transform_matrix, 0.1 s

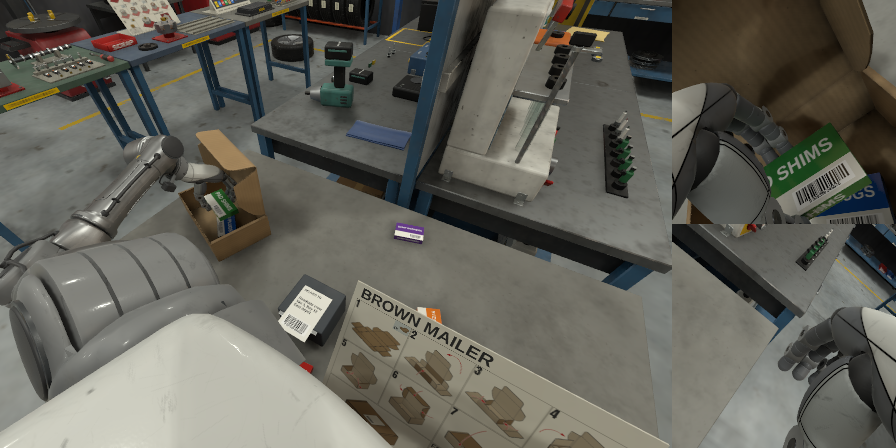R 551 -317 306, 0 0 -100, 93 38 0, 79, tips 11 3 134, 25 98 135, 6 99 135, -11 100 131. L 288 775 96, 3 -1 -100, -100 7 -3, 52, tips 13 -15 134, 25 -84 136, 7 -84 135, -11 -84 131. Base. Head 48 47. Camera 106 60 699, 46 51 -73, 74 -67 0
right matrix: -0.379 0.925 0.000 0.551 0.925 0.379 0.001 -0.317 0.001 0.000 -1.000 0.306; gripper: 0.079; thumb: 0.011 0.003 0.134; index: 0.025 0.098 0.135; middle: 0.006 0.099 0.135; ring: -0.011 0.100 0.131
left matrix: -0.071 -0.997 0.025 0.288 -0.997 0.071 -0.005 0.775 0.004 -0.025 -1.000 0.096; gripper: 0.052; thumb: 0.013 -0.015 0.134; index: 0.025 -0.084 0.136; middle: 0.007 -0.084 0.135; ring: -0.011 -0.084 0.131
base: 0.000 0.000 0.000
head: 0.836 0.819

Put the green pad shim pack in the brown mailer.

right matrix: -0.379 0.925 0.000 0.551 0.925 0.379 0.002 -0.317 0.002 0.001 -1.000 0.306; ring: -0.011 0.099 0.131
left matrix: -0.069 -0.997 0.026 0.288 -0.998 0.069 -0.001 0.776 -0.001 -0.026 -1.000 0.060; gripper: 0.037; thumb: 0.013 -0.044 0.128; index: 0.024 -0.068 0.133; middle: 0.007 -0.075 0.133; ring: -0.011 -0.080 0.131
head: 0.833 0.819
